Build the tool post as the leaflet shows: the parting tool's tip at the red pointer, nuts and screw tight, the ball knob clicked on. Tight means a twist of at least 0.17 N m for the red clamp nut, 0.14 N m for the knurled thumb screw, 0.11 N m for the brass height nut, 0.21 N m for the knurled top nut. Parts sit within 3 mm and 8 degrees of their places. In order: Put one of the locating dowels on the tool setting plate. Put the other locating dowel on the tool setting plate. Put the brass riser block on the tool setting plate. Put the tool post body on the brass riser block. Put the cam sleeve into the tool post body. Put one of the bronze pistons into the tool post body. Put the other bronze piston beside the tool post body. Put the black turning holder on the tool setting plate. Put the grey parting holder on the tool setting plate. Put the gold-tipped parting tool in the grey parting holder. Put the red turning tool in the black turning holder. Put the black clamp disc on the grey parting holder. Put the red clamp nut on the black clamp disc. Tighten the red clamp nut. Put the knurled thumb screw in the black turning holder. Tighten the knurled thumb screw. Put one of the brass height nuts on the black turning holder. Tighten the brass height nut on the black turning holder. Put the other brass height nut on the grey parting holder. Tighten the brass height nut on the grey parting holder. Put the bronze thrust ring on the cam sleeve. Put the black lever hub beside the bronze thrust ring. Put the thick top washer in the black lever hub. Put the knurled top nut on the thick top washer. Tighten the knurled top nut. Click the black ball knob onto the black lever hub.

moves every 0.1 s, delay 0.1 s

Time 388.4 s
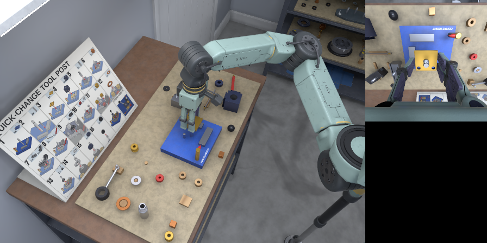C553 R509696400500600499455500411051e590656435

R500523500
R500516500
R500511499
R500510500
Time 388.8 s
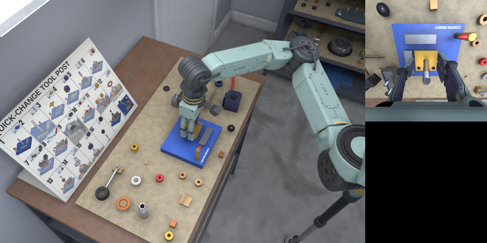C553 R509704400500600499455500411051e590660436

R500508500
R500505500
hold
hold
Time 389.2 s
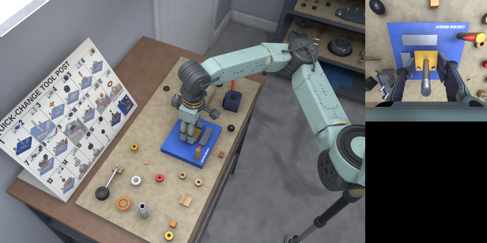C553 R509708400500600499455500411051e590662437

hold
R500500500500500500510
R500500500500500500505
hold
hold
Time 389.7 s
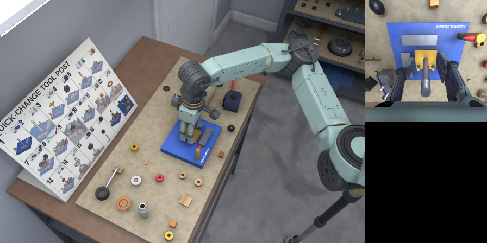C553 R509708400500600499455500411056e590662437

hold
hold
R500494500
R500485500
R500473500
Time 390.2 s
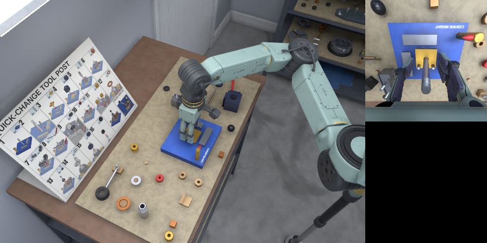C553 R509706400500600499455500411057e590662437

R500464500
R500459500e499475493
R501459500500501500500e499476493
R503463503500503500500
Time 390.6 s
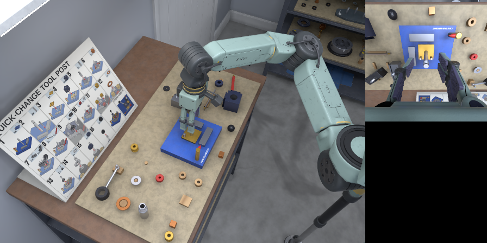C553 R509690401500600499455500411057e590654435

R506471507500507500516
R513485514500515500500
R519498520500522500500
R525509526500529499500
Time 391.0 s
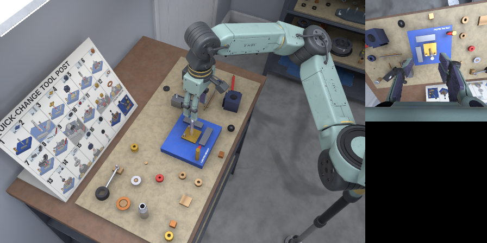C553 R513680405500600499441499419063e593647433

R530517531500534499500
R532521533500535500500
R532522533500536500500
R531521532500536500500e543503498
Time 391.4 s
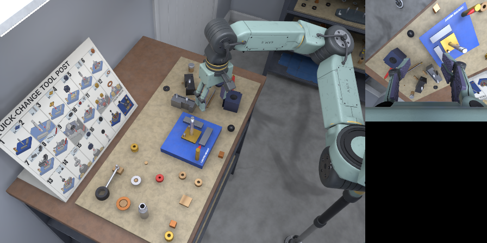C553 R526688418500600499409499458073e610649435

R532522533500536500500e542501495
R533522533500536500500
R530520530500534500500
R523516524500526499500
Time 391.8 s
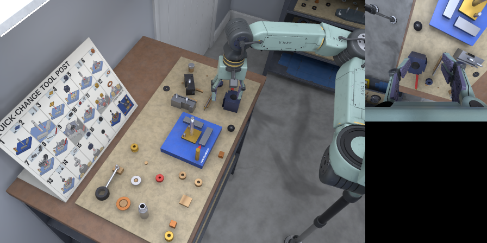C553 R541697432499600500401499512073e629650433

R515512516500517499500
R507508508501509500500
R502503502
hold
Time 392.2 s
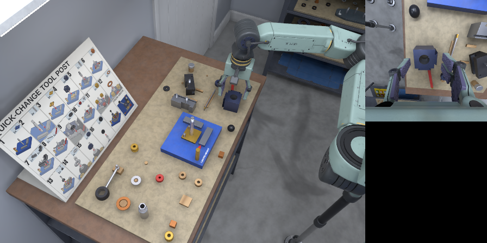C553 R546702438499600500406499534073e636652431

hold
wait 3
R500502500
R500504500
R500507500
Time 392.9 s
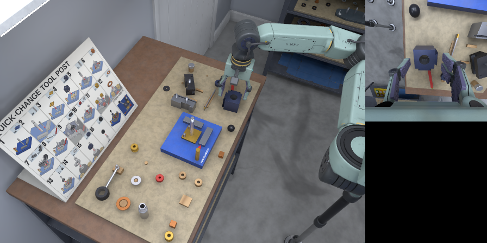C553 R547703437499600500406499534073e636652431

R500509500
R500510500
R500510500
R500507500
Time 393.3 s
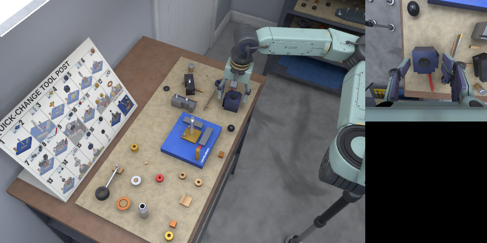C553 R546707437499600500406499534073e637653432

R500505500
hold
hold
R500500500500500500477
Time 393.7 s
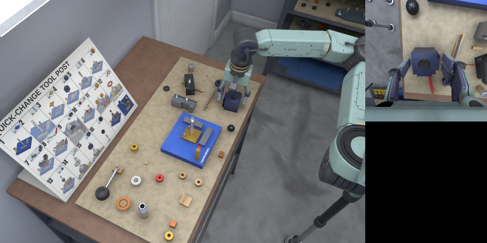C553 R546708437499600500406499534073e637654432

hold
hold
hold
hold
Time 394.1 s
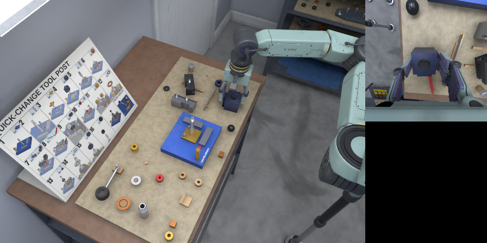C553 R547708437500600500406500534059e637654432

hold
hold
hold
hold
